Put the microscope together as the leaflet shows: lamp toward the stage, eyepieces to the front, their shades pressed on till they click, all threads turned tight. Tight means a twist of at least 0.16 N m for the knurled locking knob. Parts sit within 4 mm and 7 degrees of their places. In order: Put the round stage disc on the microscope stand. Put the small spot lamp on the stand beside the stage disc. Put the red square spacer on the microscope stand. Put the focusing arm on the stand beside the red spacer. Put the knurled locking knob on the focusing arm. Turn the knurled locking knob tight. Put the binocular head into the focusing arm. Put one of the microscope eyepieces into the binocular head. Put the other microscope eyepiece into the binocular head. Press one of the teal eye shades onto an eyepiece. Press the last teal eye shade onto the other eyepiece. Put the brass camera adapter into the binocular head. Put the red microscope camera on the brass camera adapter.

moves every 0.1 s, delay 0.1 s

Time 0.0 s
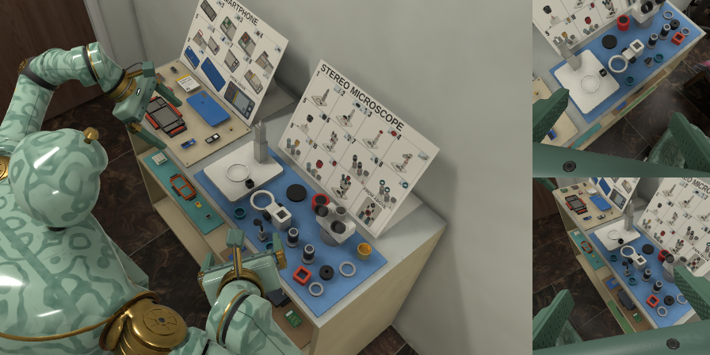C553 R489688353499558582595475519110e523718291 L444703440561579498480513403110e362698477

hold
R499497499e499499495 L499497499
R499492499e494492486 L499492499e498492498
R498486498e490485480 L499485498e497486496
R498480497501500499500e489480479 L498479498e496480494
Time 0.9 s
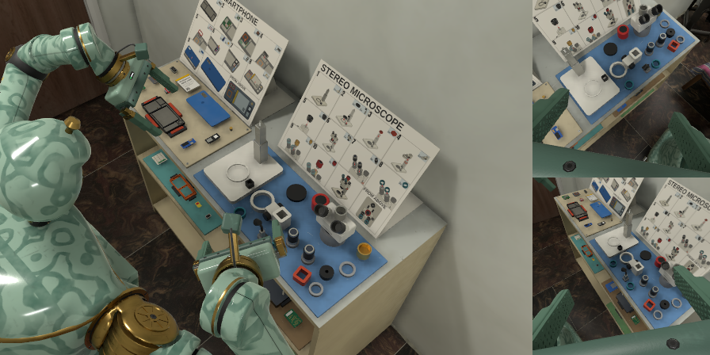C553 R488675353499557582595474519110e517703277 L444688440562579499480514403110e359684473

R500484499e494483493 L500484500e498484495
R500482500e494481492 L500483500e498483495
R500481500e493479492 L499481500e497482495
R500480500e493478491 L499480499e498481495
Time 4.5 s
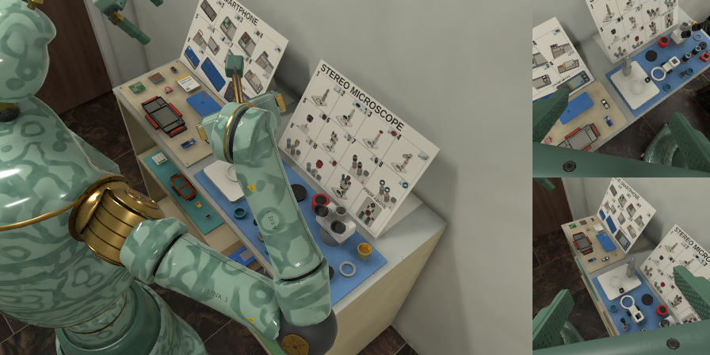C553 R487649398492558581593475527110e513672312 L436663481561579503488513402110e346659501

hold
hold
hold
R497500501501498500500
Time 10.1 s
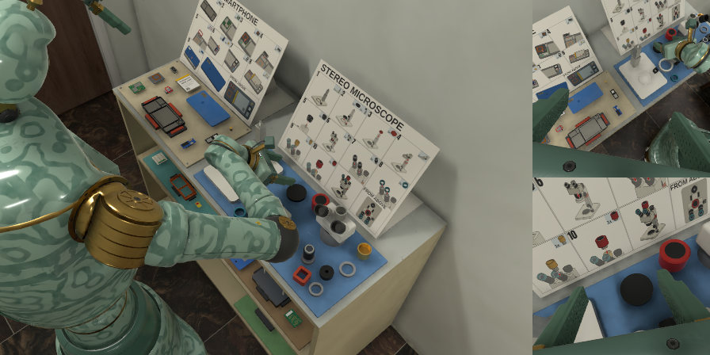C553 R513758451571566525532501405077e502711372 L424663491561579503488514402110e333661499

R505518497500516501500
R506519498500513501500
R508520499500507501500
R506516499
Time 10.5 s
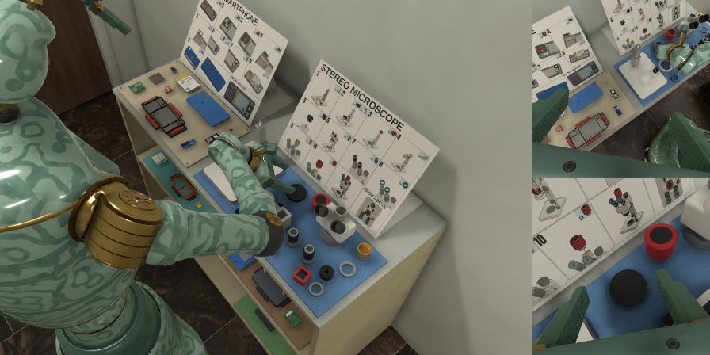C553 R516766451574567511514501401074e496715377 L424663491561579503488514402110e333661499

R502507500500500500500
R500501500
hold
hold
R505508500
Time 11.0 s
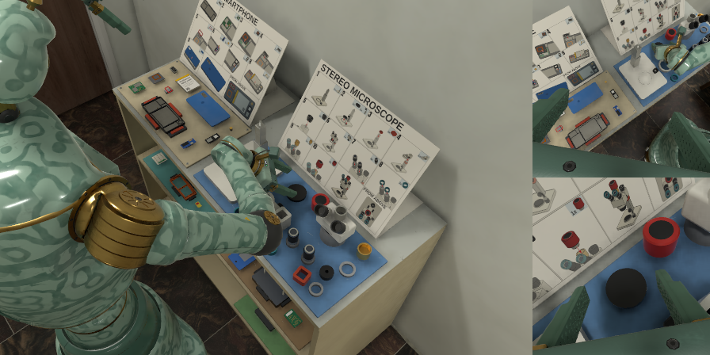C553 R517768451574567511514501401074e496715377 L424663491561579503488514402110e333661499

R510517501
R510520501
R509519501
R507516501
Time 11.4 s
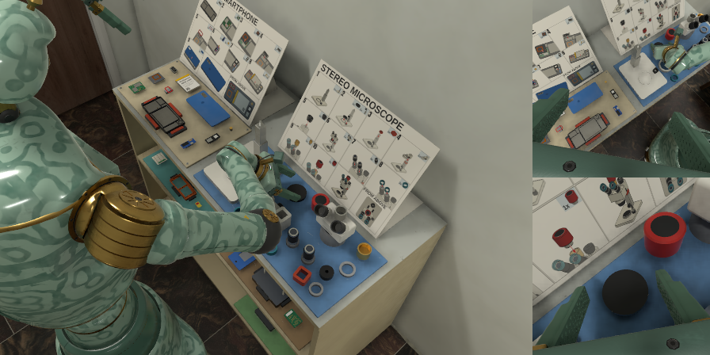C553 R521775451574567510513501401074e495715379 L424663491561579503488514402110e333661499

R505511500
R502505500
hold
hold
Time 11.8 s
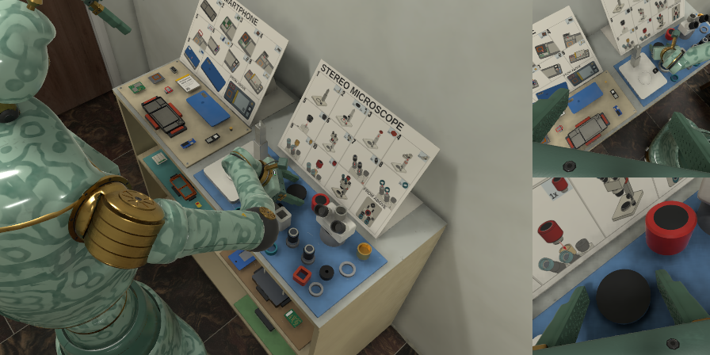C553 R523780451574567511514501401074e494715379 L424663491561579503488514402110e333661499

R500500499501501500460
R500500499501501500460
R500500500500500500460
R500499500500500500490
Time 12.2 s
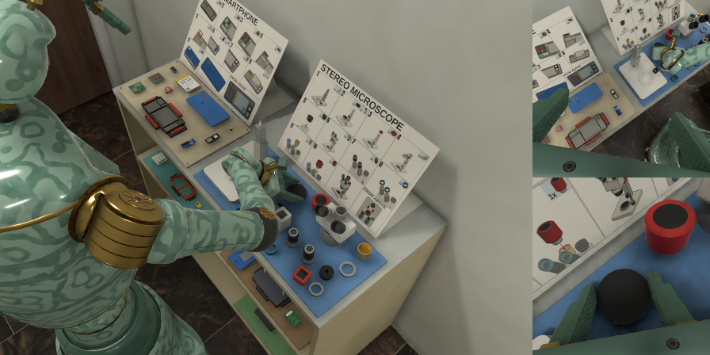C553 R523780451574567511513502401056e494715379 L424663491561579503488514402110e333661499

R500498500500500500490e503497501
R500494500500500500490
R500487500
R500483499
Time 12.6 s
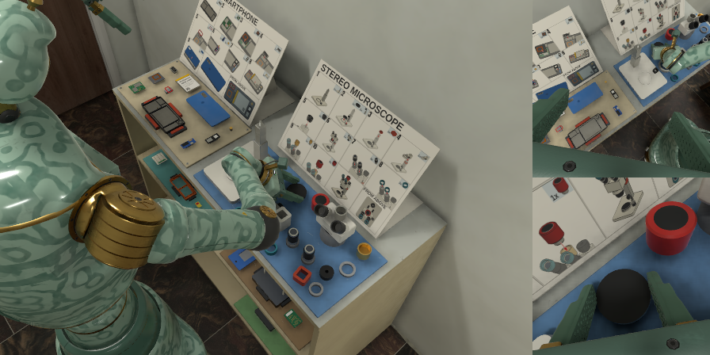C553 R523778451574567511513501401056e496714379 L424663491561579503488514402110e333661499

R500482499
R500488500
hold
hold
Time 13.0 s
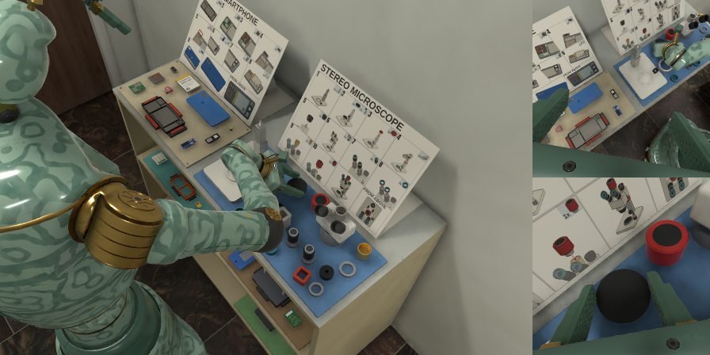C553 R523772451574567511513502401056e497713378 L424663491561579503488514402110e333661499

hold
R497491501500498500500
R493483503500495500500
R487483506500490500500
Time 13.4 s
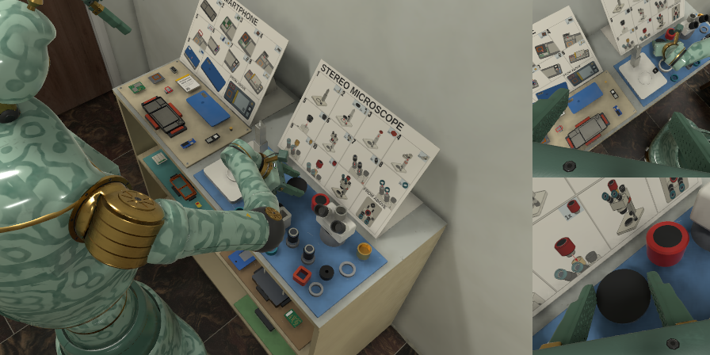C553 R522770452573567512515502401056e498713377 L424663491561579503488514402110e333661499

R482487508500485500500
R480491509500483500500
R479495509500482500500
R479497509500482500500
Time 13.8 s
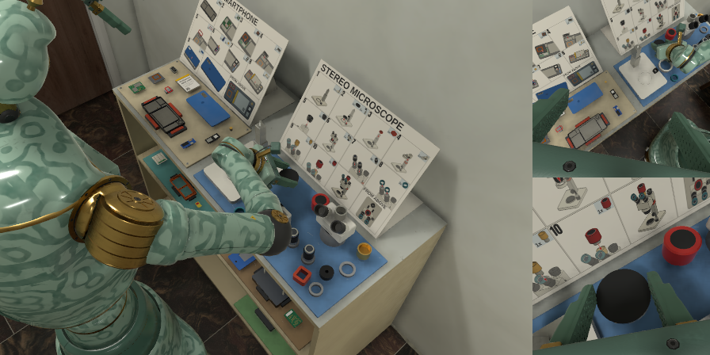C553 R514765455569567528536501407056e502711374 L424663491561579503488514402110e333661499

R480498509500482500500
R480498508500481500500
R480499508500481500500
R481500508500482500500e508489497
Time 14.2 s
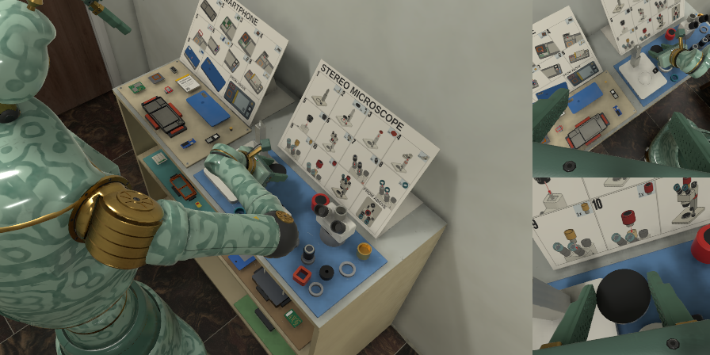C553 R505764459559566546560501420056e505708372 L424663491561579503488514402110e333661499

R480500508500482500500
R480500507500482501500
R480500507500482501500
R479501507500481500500
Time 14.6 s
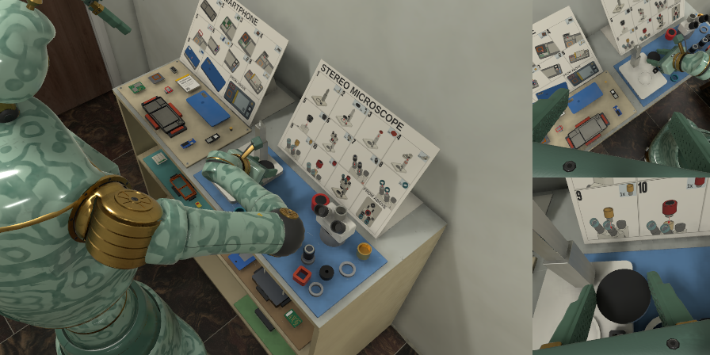C553 R497764463545566560579501439056e507704371 L424663491561579503488514402110e333661499

R478501508500481500500
R477502508500482500500
R476504507500482500500
R476507507501483500500
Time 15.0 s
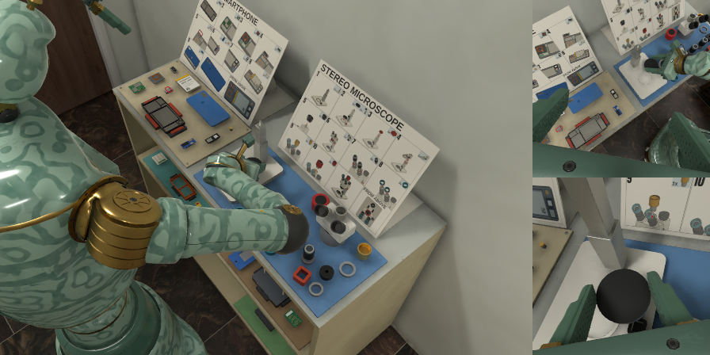C553 R487765466528566570593500463056e509701372 L424663491561579503488514402110e333661499

R477511507501485501500
R484515505500491501500
R491516502
R496510500
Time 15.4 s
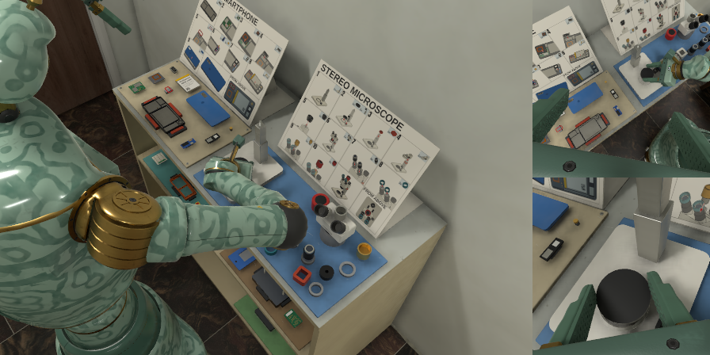C553 R479770469515566574598501480056e506703374 L424663491561579503488514402110e333661499

R498503500
hold
hold
R500497499497500500500
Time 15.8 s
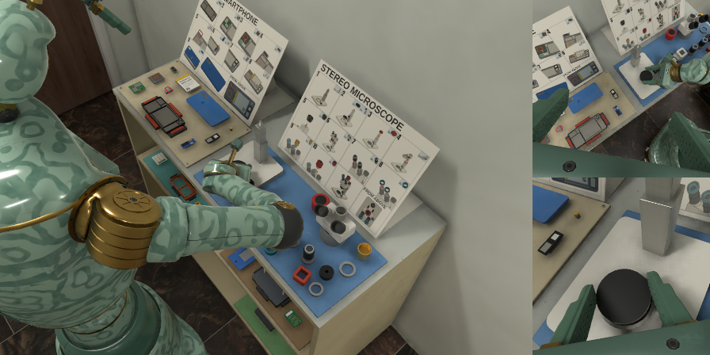C553 R479772469515566574598501480056e506704374 L424663491561579503488514402110e333661499

R500495500493500501500
R500496501489500502500
R500498502486500503500
R500500502486500503500
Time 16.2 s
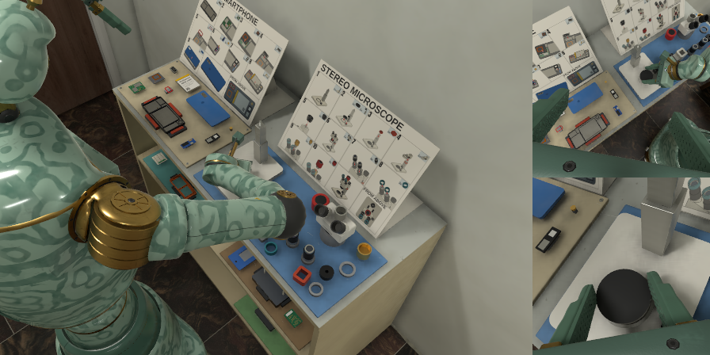C553 R478771470513576564598501480056e507697380 L424663491561579503488514402110e333661499

R500501502487500502500
R500503502490500502500
R500504500493501501500
R500503499
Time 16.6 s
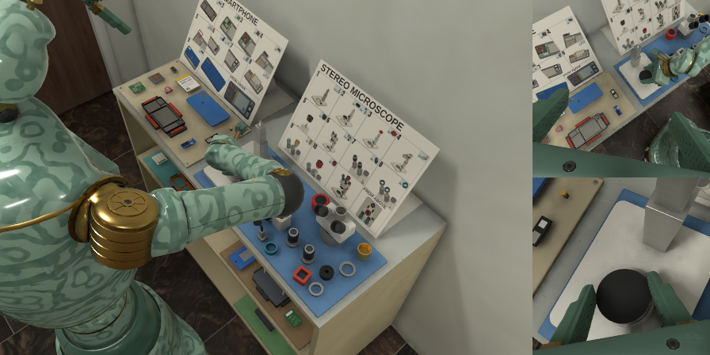C553 R478773470510585551598501479056e506692387 L424663491561579503488514402110e333661499

R500501500499500500500
hold
hold
R500497499497500500500
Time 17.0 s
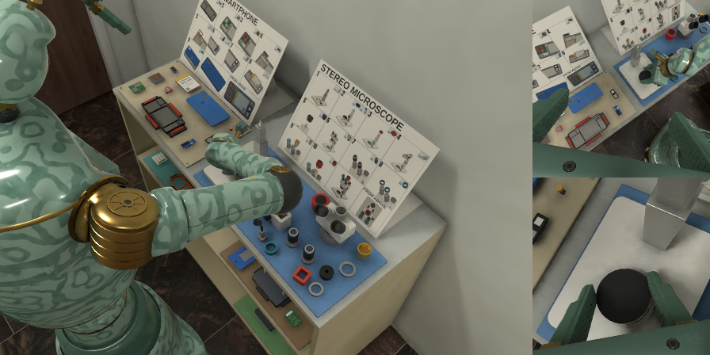C553 R478773470510586551598501479056e505692388 L424663491561579503488514402110e333661499

R500496499493500501500
R500498500490500501500
R499501500489500502500
R499502500490500502500
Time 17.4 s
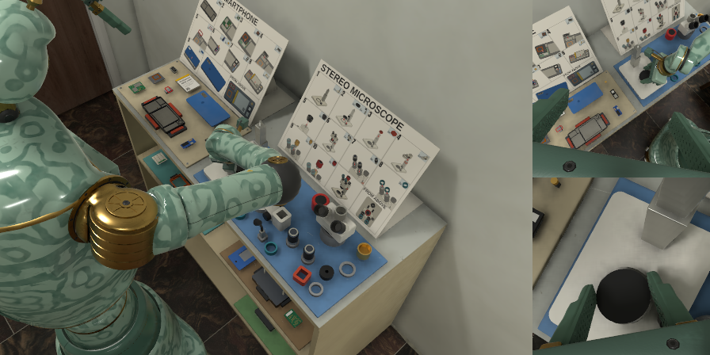C553 R478773470508592539598500479056e504688393 L424663491561579503488514402110e333661499

R500503499493500501500
R500502499
R499500499499500500500
hold
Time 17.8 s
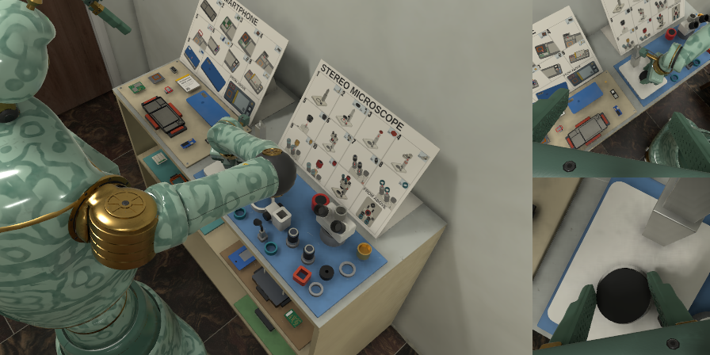C553 R478774470507594533598500480056e502688395 L424663491561579503488514402110e333661499

hold
R500500500
R500502499
R499504498501500499500
R499505497
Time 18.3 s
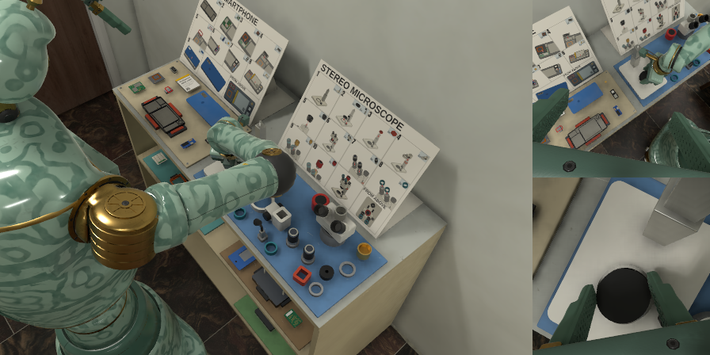C553 R478774470508594534598499480056e502688395 L424663491561579503488514402110e333661499

R499507497500500500500
R500508498
R500509500
R500508501
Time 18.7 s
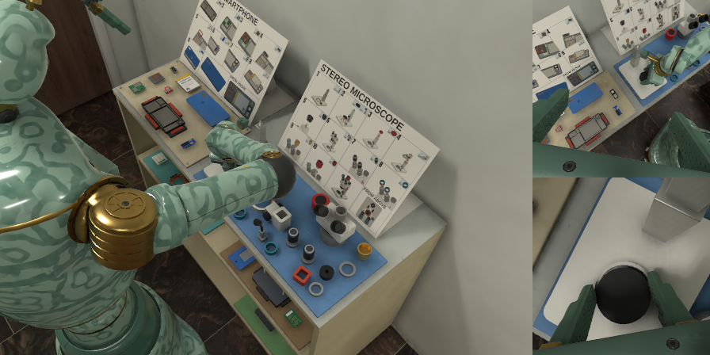C553 R478776469508593535598499480057e502689394 L424663490561579503488514402110e333661499

hold
R500499500
hold
hold
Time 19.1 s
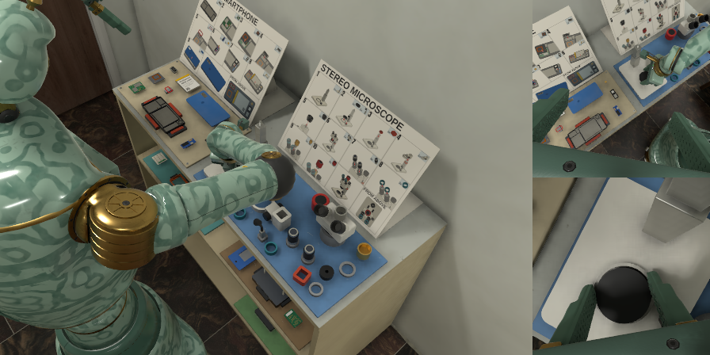C553 R478776470508594534598499480056e502690394 L424663491561579503488514402110e333661499

hold
hold
hold
R499500500500500500510
R499500500500500500503
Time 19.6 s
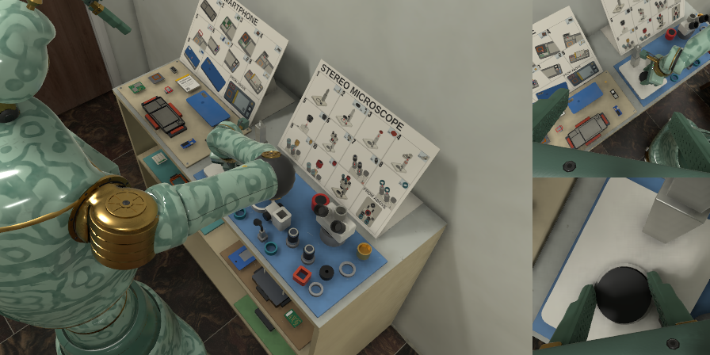C553 R478776470508594534598499480066e502690395 L424663491561579503488514402110e333661499

R499500499500500500497
R500499499
R500500500500500500504
R500500500
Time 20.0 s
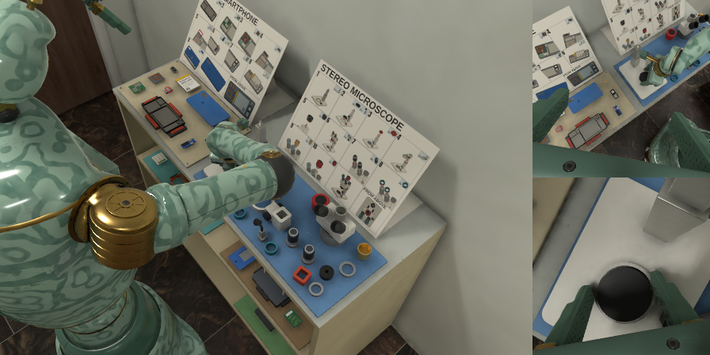C553 R478776470508594534598499479067e502690395 L424663491561579503488514402110e333661499

hold
hold
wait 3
R499498499
R499489497
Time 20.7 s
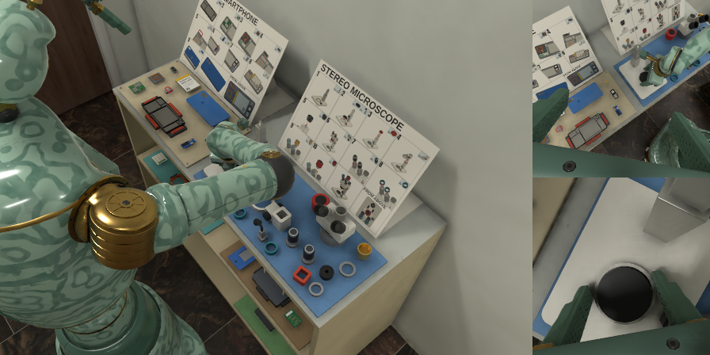C553 R478776469508594534598499479067e502690394 L424663491561579503488514402110e333661499

R500479495501499500500
R502476490504494500500
R505479485507489499500
R507485483510488499500
